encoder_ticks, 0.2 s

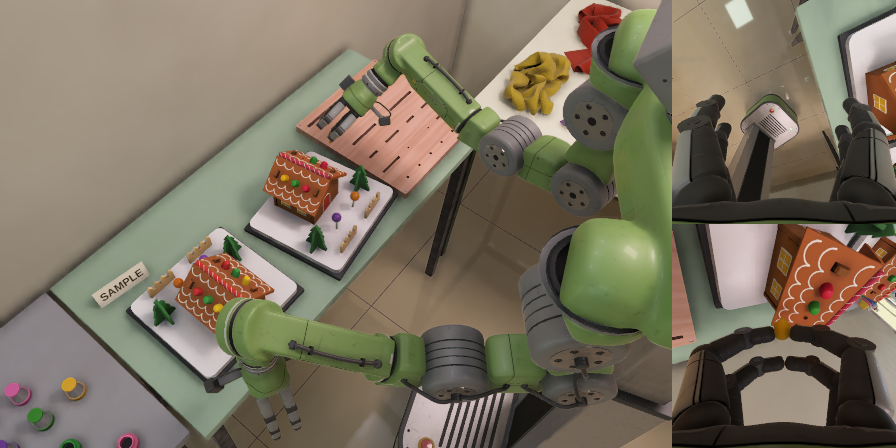R joints 26 -10 73 42 80 -104 -81, 612 -253 129, 53 56 -64, -22 82 54, 12, tips 18 -15 130, 18 13 130, -18 8 128, -18 -8 129. L joints 20 -20 91 45 111 158 -132, 460 337 136, 0 0 -100, 74 -67 0, 126, tips 18 74 147, 18 -74 147, -18 -74 147, -18 74 147. Torso joints 715. Base. Camera 236 586 1100, 21 -52 -83, -92 -38 0
2346,1935,2874,2521,2960,865,1121,12,18,-15,130,18,13,130,-18,8,128,-18,-8,129,2279,1823,3085,2562,3312,3849,552,126,18,74,147,18,-74,147,-18,-74,147,-18,74,147,715,0,0,2048

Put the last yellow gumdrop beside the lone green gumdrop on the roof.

2299,1989,2831,2494,2966,927,1120,0,18,-13,129,18,8,129,-18,8,128,-18,-7,128,2279,1822,3086,2562,3312,3850,551,126,18,74,147,18,-74,147,-18,-74,147,-18,74,147,715,0,0,2048
